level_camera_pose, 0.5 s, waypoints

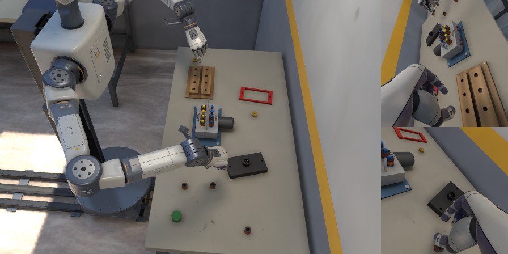R 83 1046 683, -6 99 12, 90 -1 44, 14, tips 15 26 125, 15 67 126, 7 43 74, -10 40 66, -21 39 59. L 37 994 1229, 25 97 7, -27 0 96, 14, tips 15 -26 124, 15 -67 126, 6 -43 74, -10 -41 66, -21 -39 59. Base. Camera 1144, 0 77 63, 100 0 0
R521761421494599512590499544014t500500500i500500500m500500500r500500500l500500500 L509748557525597507473500596014t500500500i500500500m500500500r500500500l500500500 B500500500

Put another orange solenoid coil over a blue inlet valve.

R523773406493599515590500543014i500500499l501500500 Li501500500
